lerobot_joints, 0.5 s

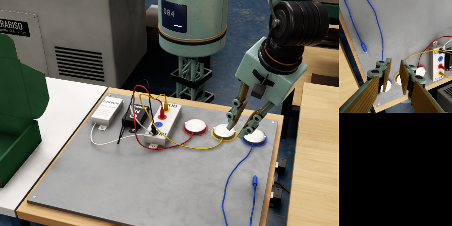R joints -47 60 69 -11 69 52, 663 604 163, -8 -34 -94, 3 -94 34, 22. Torso joints 241. Base. Camera 1480 1013 853, -64 -49 -59, -61 80 -1
{"j1.pos": -47.4, "j2.pos": 60.0, "j3.pos": 69.4, "j4.pos": -10.6, "j5.pos": 69.3, "j6.pos": 52.1, "grip.pos": 13, "t1.pos": 241.3, "forward.pos": 0.0, "left.pos": 0.0, "turn_left.pos": 0.0}

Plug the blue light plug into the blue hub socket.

{"j1.pos": -43.8, "j2.pos": 71.7, "j3.pos": 46.0, "j4.pos": 3.1, "j5.pos": 84.0, "j6.pos": 21.3, "grip.pos": 13, "t1.pos": 241.3, "forward.pos": 0.0, "left.pos": 0.0, "turn_left.pos": 0.0}
